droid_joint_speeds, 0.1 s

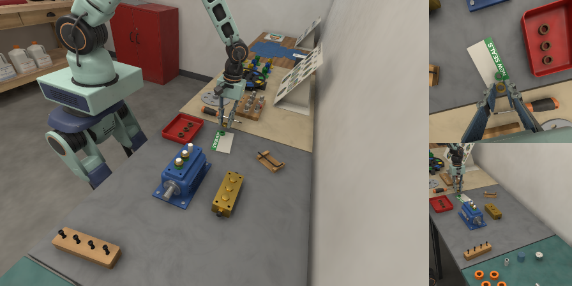R joints -17 38 7 107 -7 35 -62, 472 181 59, 0 0 -100, -100 0 0, 24. Torso joints 390. Base. Camera 651 -516 541, -22 73 -64, 92 37 10

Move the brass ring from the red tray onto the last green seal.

[0.09, 0.04, -0.01, 0.07, -0.02, -0.12, -0.08, 0.87, 0.000, 0.000, 0.000, 0.00]
